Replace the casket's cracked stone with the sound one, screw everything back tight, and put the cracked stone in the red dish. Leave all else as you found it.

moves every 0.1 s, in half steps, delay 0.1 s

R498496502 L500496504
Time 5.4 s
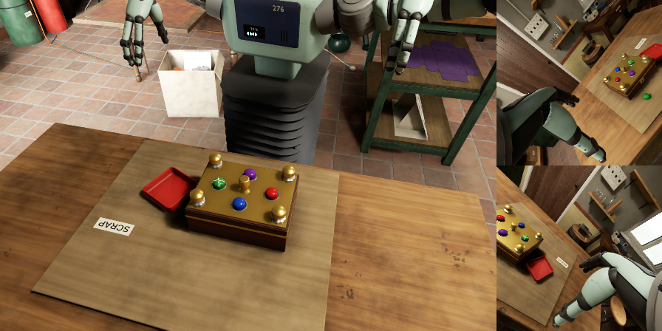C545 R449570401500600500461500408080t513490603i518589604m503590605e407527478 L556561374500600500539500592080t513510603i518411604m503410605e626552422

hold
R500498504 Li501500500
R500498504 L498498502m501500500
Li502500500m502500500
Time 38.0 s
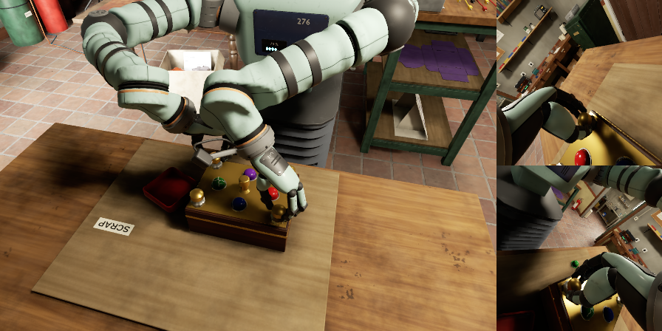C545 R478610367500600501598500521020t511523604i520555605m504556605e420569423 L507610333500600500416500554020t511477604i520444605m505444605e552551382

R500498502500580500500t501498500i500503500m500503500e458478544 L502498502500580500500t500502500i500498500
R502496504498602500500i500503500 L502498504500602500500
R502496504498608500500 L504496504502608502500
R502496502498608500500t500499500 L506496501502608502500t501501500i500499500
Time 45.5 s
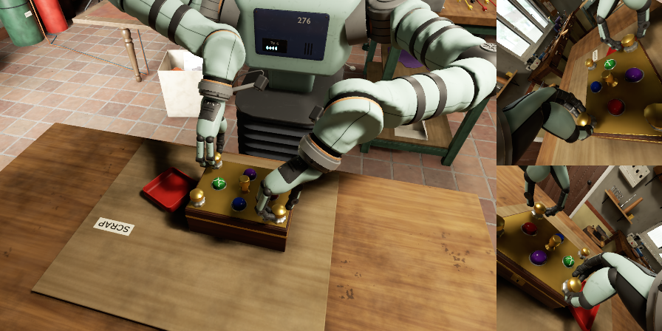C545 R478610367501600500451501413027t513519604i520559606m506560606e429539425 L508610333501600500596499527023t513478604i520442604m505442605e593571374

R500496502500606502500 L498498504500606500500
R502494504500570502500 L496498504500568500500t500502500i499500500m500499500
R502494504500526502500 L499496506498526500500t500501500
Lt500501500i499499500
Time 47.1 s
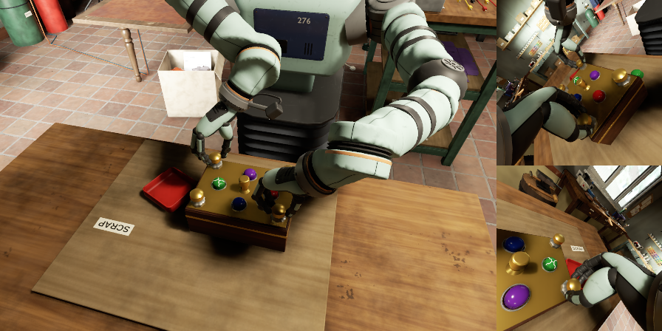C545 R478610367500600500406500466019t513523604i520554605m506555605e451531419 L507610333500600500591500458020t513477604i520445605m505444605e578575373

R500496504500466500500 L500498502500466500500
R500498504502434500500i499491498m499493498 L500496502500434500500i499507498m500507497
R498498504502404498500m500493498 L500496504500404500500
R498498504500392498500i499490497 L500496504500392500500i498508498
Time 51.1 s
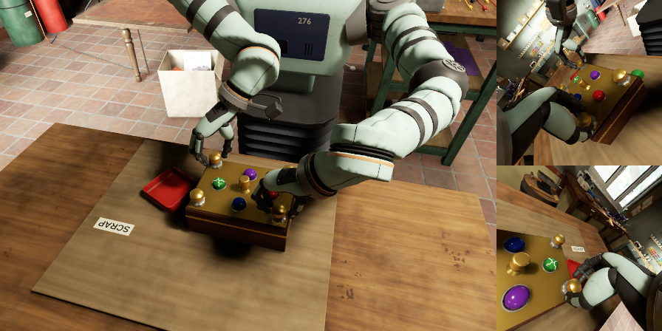C545 R478610367500600500406500467027t513520604i520559605m505560606e451530420 L508610333499600501590501457027t513481604i520440606m505441605e578575373

hold
R502496504
Rt500501500i500499500m500497499 Lt500499500i500504499m500502500
Rt500504500i500496500m500494499 Lt500496500i500507499m500504500
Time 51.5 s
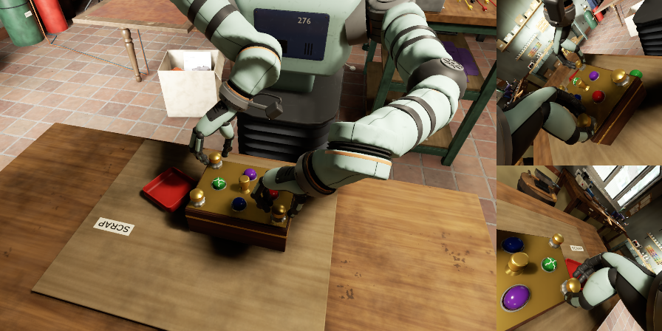C545 R478610367500600500406500467027t513520604i520559605m505560606e452530419 L508610333500600500590500457028t513481604i520440606m505441605e577575373

Rm500495500 Lm500504500
R498498502502498500500i500496500m500496500 L500496504500498500500t500496500i500504500m500504500
Rt500499500m501500500 Lt500497500i500499500m501500500
Rt500505499m500498499 L500498502500498500500t500496499i499501499m500502499
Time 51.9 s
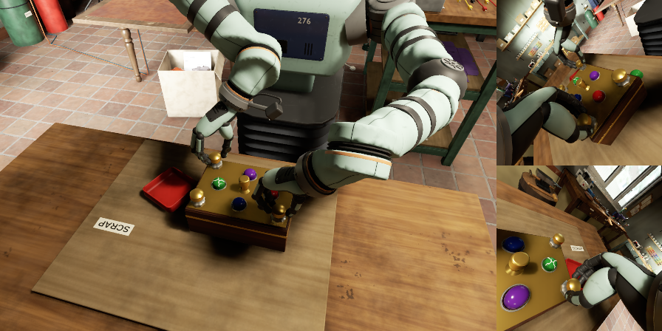C545 R478610367500600501406500466020t513522604i520555605m505555605e452530419 L507610333500600500591500457020t513478604i520446605m505444605e577575373

R500498502498496500500t501511497i499496499m500496498 L500498502500496500500t501491498i499505499m500505498
R500498502498484500500t501516495i499494498m500493497 L500496504500486500500t501486496i499508498m499508497
R500496502500468500500t501515496 L500496504500468500500
R498498502502438498500i499493498m500493498 L500498502500436498500t502485496i499508498m500508497e560490500
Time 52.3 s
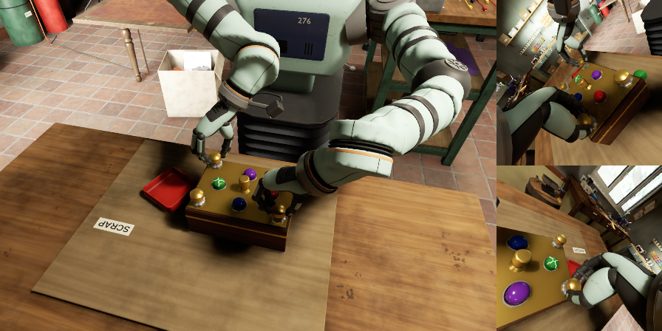C545 R478610367499600500409500458018t513524604i520555605m505555605e451530420 L507610333500600500594500465018t512477604i520447605m505445605e579575373

R500498502500408498500 L502498502498406498500
R500496504500394498500 L502496504498394500500
R498498504500390500500 L500496504500392502500
R498498502500390500500e402558546 L500498504500390502500
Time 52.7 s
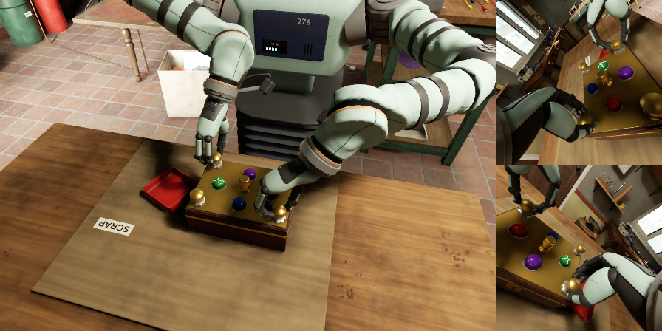C545 R478610367500600501456501410018t513524604i520555605m505555605e432537425 L507610333501600500594499533017t512476604i521447605m505445605e593570374

R500498504500390498500 L502498504500390500500
R500498504500392498500 L502498504498392500500
R500498502500394498500 L502498504498392500500
R500498502500394498500 L502498504498394500500
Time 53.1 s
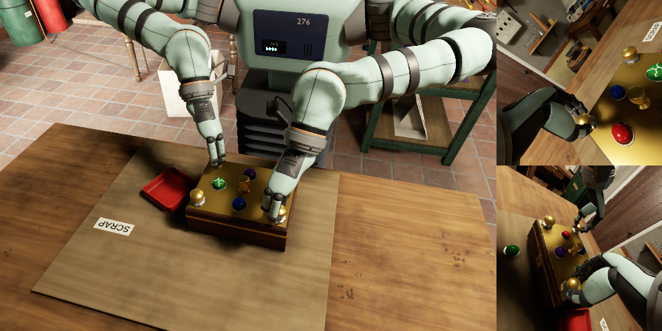C545 R478610367499600501536501407017t514525604i520555605m505555605e414548434 L507610333500600500540500592017t512475604i521447605m505445605e591558375

R500498502500394498500 L502498502500394498500
R500498502502394498500 L502498502500392498500
R500498502502392498500 L502498504500390498500
R502498502502390498500t499513496m500492497 L502498504500390498500
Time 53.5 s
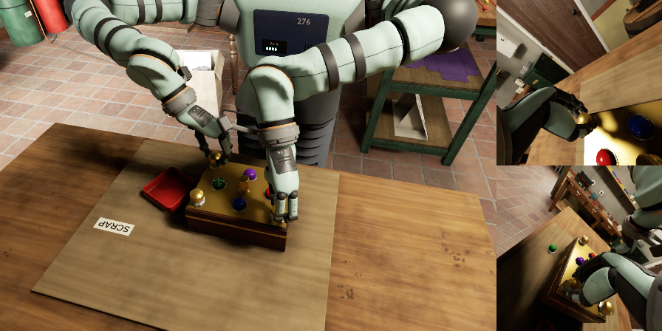C545 R478610367499600500592501461017t514525604i520556605m505555605e411560433 L507610333499600500462499592017t514475604i521446605m505445605e572549377

R502498502502390498500 L502498504500390496500
R502498502502422498500 L502496504500422498500
R504498504500466500500 L500496504498468498500
hold
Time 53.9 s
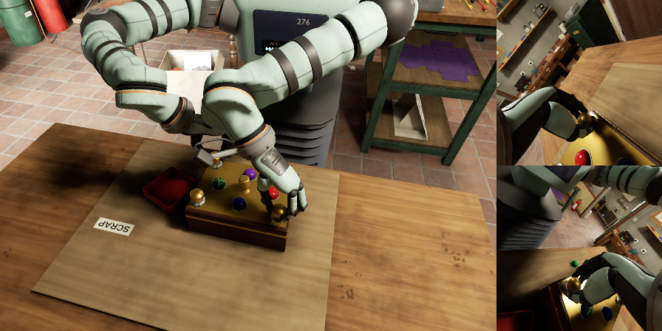C545 R478610367501600500597499526017t513525604i520556605m505555605e420568422 L507610333500600500414500550017t514476604i521447605m505446605e551549383

R502498504 L503498506500500500500
hold
L502496504500500500500
hold
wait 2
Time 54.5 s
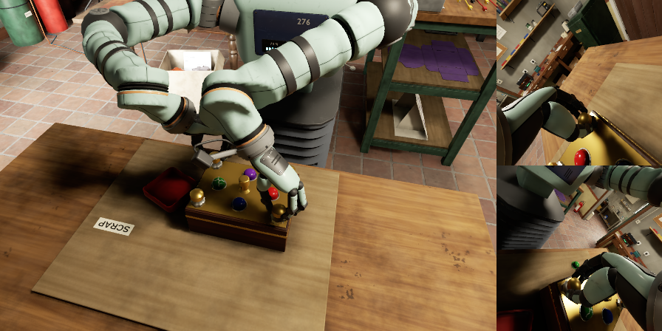C545 R478610367500600500596500526017t513525604i520555605m505555605e421568422 L507610333500600499413500550017t514476604i521447605m506446605e549550384

hold
Li498509497m500507498
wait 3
R502498502500504500500t500508498i500496499m500495498 L502498504500504500500t501491498i498505499m500504499
R502498502500510500500t500501500i500499500m500499500 L502498504500508500500t500499500i500501500m500501500
R502498504500520500500t500499500i500501500m500501500 L502498504500518500500t500501500i500499500m500499500
R500498504500532500500t500499500i500502500m500502500 L502498504502534500500t500501500i500499500m500498500
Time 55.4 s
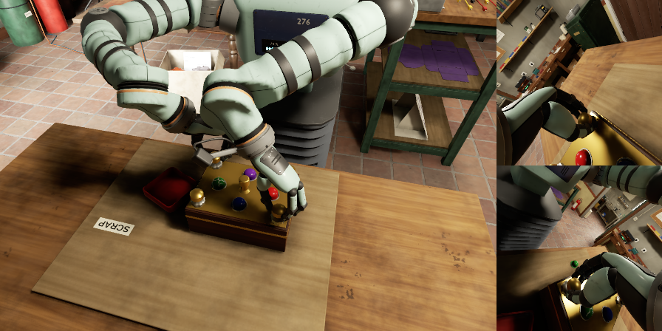C545 R478610367500600500598500521019t512523604i520555605m506555605e420568422 L507610333501600499416501554019t514477605i521446606m506445605e550549383

R500498502500564502500t501498500i500503500m500502500 L502498504502564500500t499502500i500498500m500498500
R500498502500594502500i500503500m500502500 L502498504500594502500t499503500i500498500m500497500
R502496502498606500500m500502500e463454550 L502498504500606502500t499504500i500497500m500497500
R504494504498610500500t500499500i499501500 L502496504500608502500t500502499i500498499
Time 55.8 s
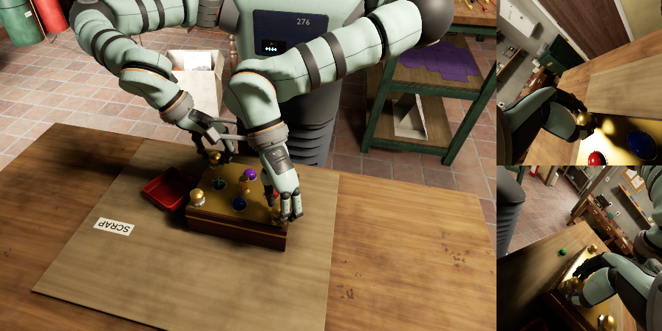C545 R477610367499600501594501467024t513522604i520559605m506558606e413565430 L507610333500600500457500590024t514479605i521443606m506442606e564548379

R504494504498608500500 L504496502500608502500t500501500
R504496502498604498500t500499500 L504498500500606500500
R502496500500606498500t500499500 L504498500502606500500m500500499
R502496500500610500500t500498500i501500500 L502498500502608502500
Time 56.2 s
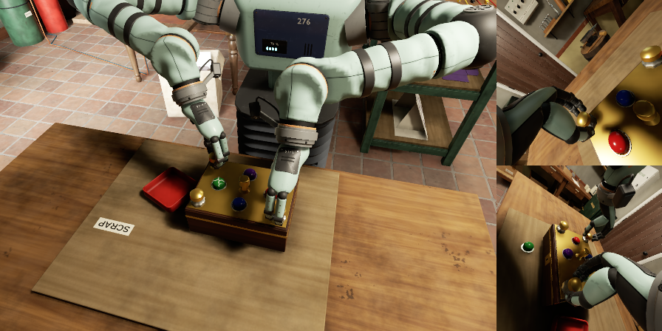C545 R478610368500600501541501409026t513521604i519559605m506559606e412551436 L507610334501600500536500593027t513481604i521441605m506440606e586555375

R502496500498612502500 L504500500502608502500i500499501
R502496500498610502500 L504500500502608502500i500499500
R500496500498610502500 L502498500502610502500i499499500
R500496502500612502500e616444456 L500498500500610502500t499500500i499500500
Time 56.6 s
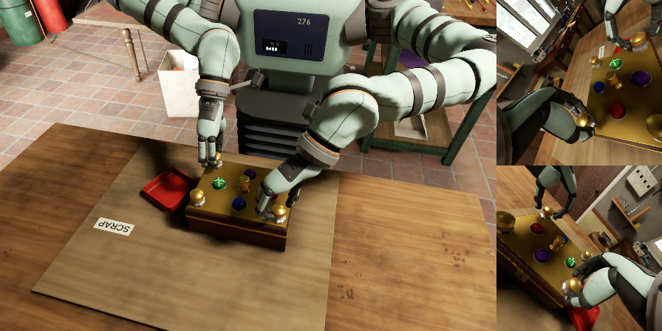C545 R478610367501600501461501408027t513519604i520559605m506560606e425540428 L508610334501600500593499538028t513481605i521440605m506440605e595566374

R500496502500612502500 L498498500500610502500
R500494502500606502500 L498498502500606500500
R500494504500568502500 L499498506500570500500
R502496504500526502500 L499496506498526500500
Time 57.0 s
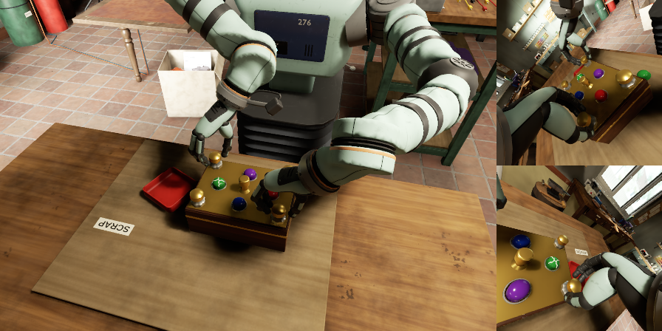C545 R478610367501600500407500462027t513519604i520559605m506560606e449530421 L508610333500600501592501461028t513481605i520440605m506440605e581575372

hold
R500496504
hold
hold
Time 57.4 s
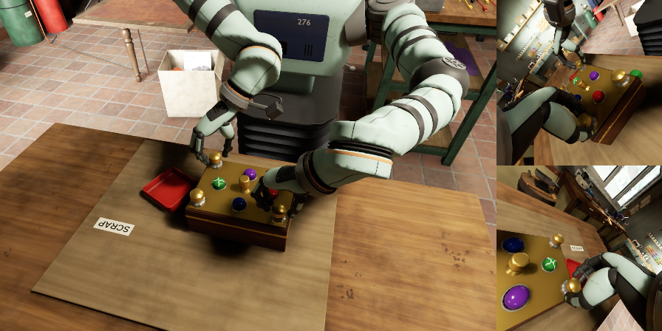C545 R478610367500600500406500467027t513519604i520559605m506560606e453529420 L508610333500600500590500457028t513481605i520440605m506440605e578575373

hold
L500498502
L500498502
hold
hold
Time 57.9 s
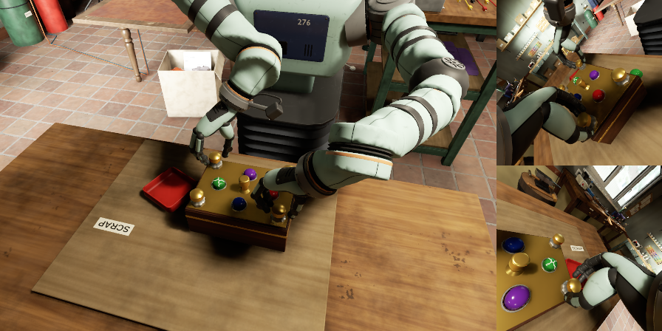C545 R478610367500600500406500467027t513519604i520559605m506560606e453529420 L508610333500600500590500457028t513481605i520440605m506440605e578575373

Rt500505500i500495500m500494499 Lt500495500i500506500m500504501
hold
R500498502500498500500i500495500m500494500 Lt500495500i500506500m500504500
Rt500499500i500499500m499500500 L500498504500498500500t500500499i499502500m500501500
Rt500505499i499498499m500498499 Lt500494499i499504499m500503499
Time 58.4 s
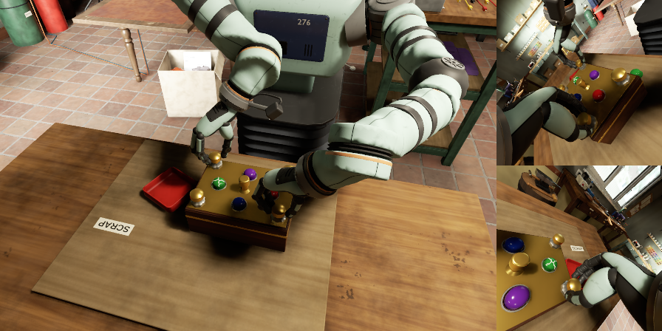C545 R478610367500600500406500466020t513522604i520555605m506556605e453529420 L508610333500600500590500457021t513477605i521444606m506443606e577575373

R500498502500496500500t501512497i499495499m500495498 L500496504500496500500t501488497i499506498m500505498
R500496502500482500500t501516495i499493498m500492497 L500496502500484500500t502484495i499508497m499507497
R500496504500464500500t501512496i499494498m500494497 L500496502500464500500
R498498504500434500500t500510497m500494498 L500496504500432500500t502484495i498509497m499508497
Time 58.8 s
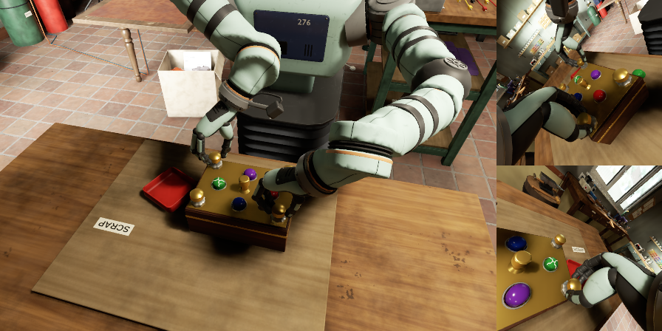C545 R478610367500600500408500461018t513524604i520555605m506555605e451530420 L508610333500600500593500463018t512476604i520445605m506444605e579575372

R498498504500406498500 L500496504500404500500t501490498i499507499m500505499e575472507
R498496504500394498500t500511498i499494499 L500496504500394500500t501489497i498508498
R498496504500390498500t500512497m499493498 L500496504500392500500t502487496i498509497m500506498
R500498504500390500500t500514496i499492498m499492497 L500498504498390500500t502485495i498510497m500507497
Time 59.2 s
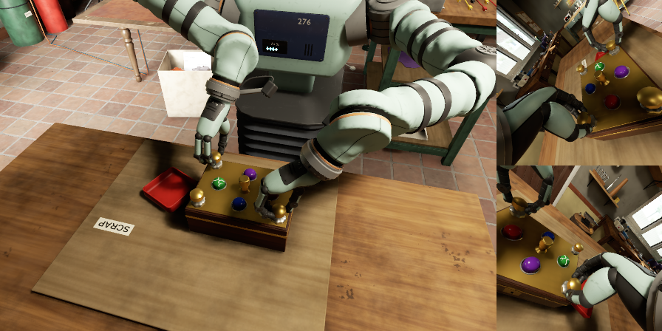C545 R478610367500600501449500414018t514524604i520555605m506555605e432536425 L508610333501600500597499526018t512475604i521445606m505445605e593569374

R498498502500390500500t500514496 L500496502498390500500
R498498502502392498500 L500496502500392500500
R498498502500394498500 L500496502498394500500
R498498502500396498500 L500496502498394500500
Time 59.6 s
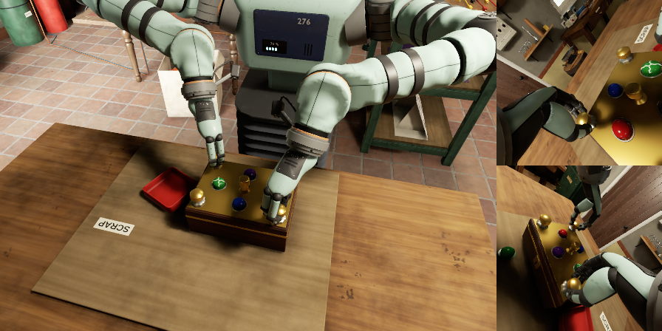C545 R478610368499600501529502404018t514525604i520555605m505555605e414548434 L507610333500600501547499588017t512475604i520445605m505445605e590556375

R498498500500396498500 L502496502498394498500
R500498500502394498500 L502496502500392498500
R500498500502390498500 L502496502500390498500
R502498500502388498500t498513496 L502496502500390498500
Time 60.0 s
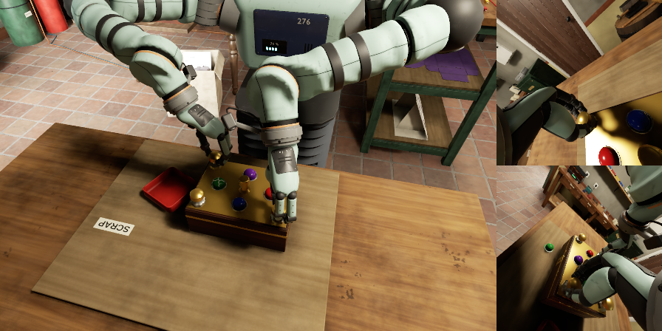C545 R478610367499600500588502453017t514525604i520555605m505555605e411560433 L507610333499600501469499595017t513475604i520445606m505445605e571548377

R502498502502392498500 L502496502498394498500
R504498502500426498500 L502496502498428498500
R504498502
R504496502502494500500 L502496504500496500500t502486496i499508498m500505499
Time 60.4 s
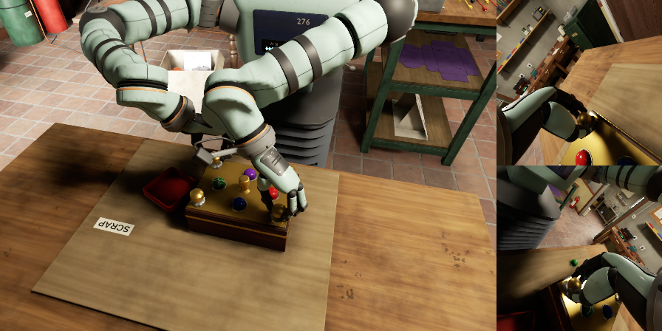C545 R478610367500600500597500524017t514525604i520555605m505555605e420568422 L507610333500600500414500551017t512476604i520446605m505445604e550549384

Lt501489497i499507498m500503499
Rt497511496 Lt501488497i499508498m500504499
Rt497513496 Lt501489497i498507498
hold
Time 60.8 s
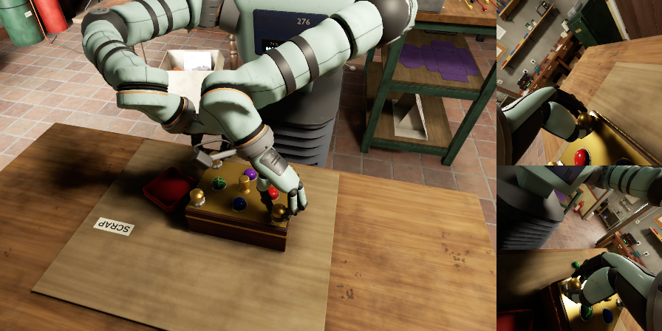C545 R478610367500600500596500526017t514525604i520555605m505555605e421568422 L507610333500600500413500549018t512476604i521445606m505445605e549550384

R502498502500502500500t499508498i499495499m500495499 Lt501494499i499505499m500503500
R502498502500506500500t500501500i500499500m500499500 L502498502500504500500t500499500i500501500m500501500
R502498502500512500500t501499500i500501500m500501500 L502496502500512500500t500501500i501499500m500499500
R502498502500522500500t500499500i500502500m500502500 L502498504500522500500t500501500i500499500m500498500
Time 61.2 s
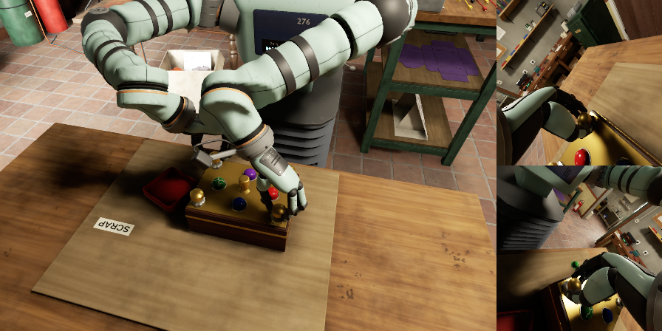C545 R478610367500600500597500525018t513524604i520555605m505556605e421568422 L507610333500600500414500551019t512476604i521445606m505445606e549550384

R502498502500542500500t500498500i500503500m500502500 L502498502500542500500t500502500i500498500m500498500
R500498502500574502500t500498500i500503500m500502500 L502498502500574500500t500502500i500497500m500497500
R502496504500598502500t500498500m500502500 L504496504500598502500t500503500m500497500
R504494504500608500500 L504496504500608502500i500498500
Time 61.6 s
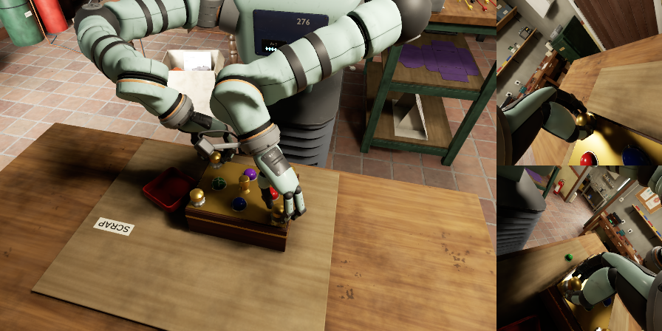C545 R477610367499600501600501490023t513522604i521558606m505558606e415567428 L507610333501600500436501577023t512478604i521443606m505442606e559547381

R504494504498610500500 L506496503500610502500i499498500m500499500
R504496502498606500500t500499500 L506498501502606500500
R504496502500604498500t500499500 L504498500502606500500i499500499
R502496502500608498500 L502500500502608502500
